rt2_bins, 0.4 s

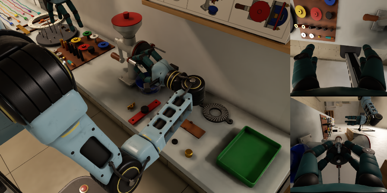R 454 -85 149, 10 99 0, 0 0 100, 26, tips 19 -21 131, 19 22 131, -19 22 131, -19 -21 131. L 417 253 223, 0 0 -100, 0 -100 0, 112, tips 19 66 131, 19 -66 131, -19 -66 131, -19 66 131. Base. Camera -2 -539 595, 52 51 -69, 64 -76 -8

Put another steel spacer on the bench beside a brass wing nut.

0 128 129 128 128 128 128 208 128 131 129 128 123 128 128 125 129 128 133 128 128 128 128 128 128 128 0 128 128 128 128 128 128 128 128 128 128 128 128 128 128 128
